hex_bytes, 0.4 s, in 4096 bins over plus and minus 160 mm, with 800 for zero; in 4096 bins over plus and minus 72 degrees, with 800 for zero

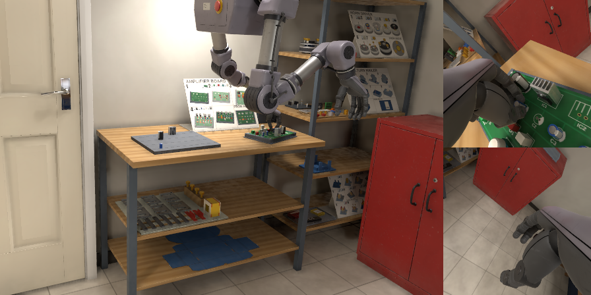R 453 281 1518, -15 98 -15, 85 21 49, 60, tips 15 9 125, 24 84 126, 5 84 125, -14 85 122, -36 84 110. L 304 516 2241, 8 100 1, -94 8 -34, 4, tips 15 -38 124, 21 -57 125, 5 -56 125, -12 -43 56, -28 -40 51. Base. Camera 564, 2 27 96, 100 -6 0

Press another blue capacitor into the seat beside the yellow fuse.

8008008008008008005F68008008008008008008008008008008008008008008007FB7EA7518047FE800FFF800800800800800800800800800800800800800800800800800800
